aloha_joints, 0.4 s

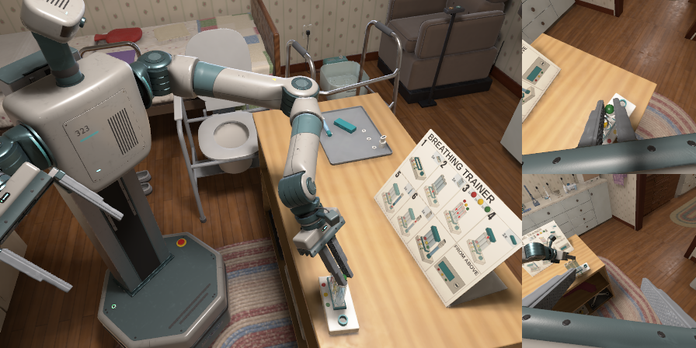R joints 90 65 -40 144 -93 92 78, 485 -264 1250, 74 27 -62, 12 -95 -28, 128. L joints 82 29 -89 92 -128 70 65, 787 120 929, 57 -4 -82, -7 -100 0, 18. Torso joints 696. Base. Camera 975 -360 1780, -48 53 -70, 79 61 -7
[1.438, 0.508, -1.562, 1.601, -2.228, 1.220, 1.135, 0.14, 1.573, 1.133, -0.696, 2.514, -1.631, 1.613, 1.356, 1.00, 0.696, 0.000, 0.000, 0.000]

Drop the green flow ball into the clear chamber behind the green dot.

[1.430, 0.506, -1.563, 1.599, -2.239, 1.213, 1.139, 0.12, 1.572, 1.135, -0.695, 2.513, -1.630, 1.611, 1.355, 1.00, 0.696, 0.000, 0.000, -0.001]
